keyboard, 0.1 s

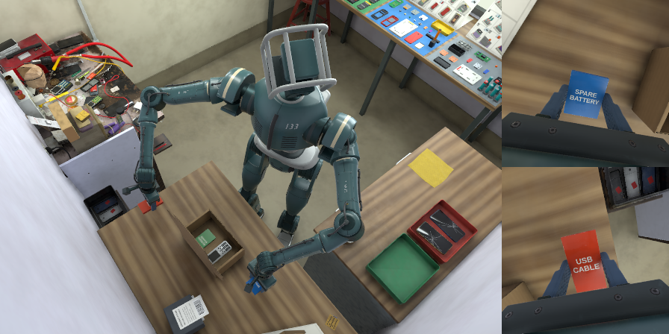R -401 1425 675, -11 99 -9, -57 1 82, 50. L 56 1424 341, -11 99 -8, -62 0 79, 57. Base. Camera 1503, 2 86 52, 100 -2 0

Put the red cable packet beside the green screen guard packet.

R> d9 r5 w3 x6 L> a16 r10 w13 q1 x5
